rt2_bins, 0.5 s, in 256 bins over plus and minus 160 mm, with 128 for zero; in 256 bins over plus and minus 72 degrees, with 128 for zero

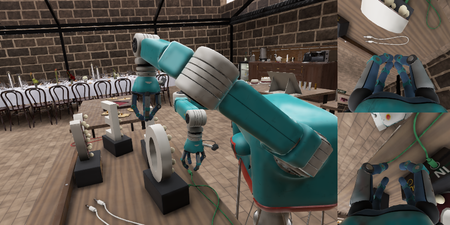R 322 -44 81, 10 -4 -99, 90 43 7, 37, tips 0 -25 123, 25 0 123, 0 26 123, -26 0 123. L 456 142 360, 10 7 -99, -95 -29 -11, 8, tips 0 11 123, 10 0 123, 0 -11 123, -11 0 123. Base. Camera 305 766 546, 12 -96 -27, -99 -10 -8

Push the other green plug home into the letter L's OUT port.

0 136 94 114 128 127 66 179 128 128 128 128 128 128 128 128 128 128 128 128 130 138 129 131 132 125 239 128 128 128 128 128 128 128 128 128 128 128 128 128 128 128
